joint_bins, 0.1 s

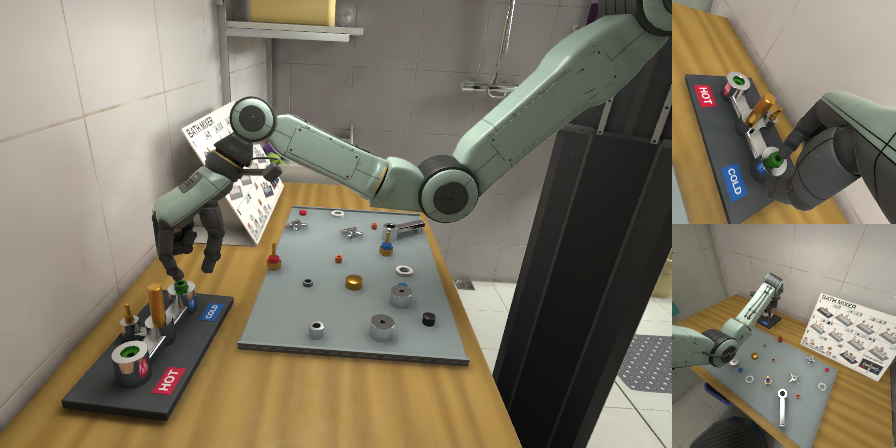R joints 46 35 79 19 -81 -30, 616 -434 93, 1 0 -100, 97 -23 0, 15, tips 20 32 149, 21 80 150, 8 52 89, -14 49 79. Torso joints 640. Base. Camera 896 143 456, -67 -62 -41, -69 72 5

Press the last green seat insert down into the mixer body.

128 128 126 128 130 127 34 128 128 128 128 128 128 128 128 128 128 128 128 128 128 128 128
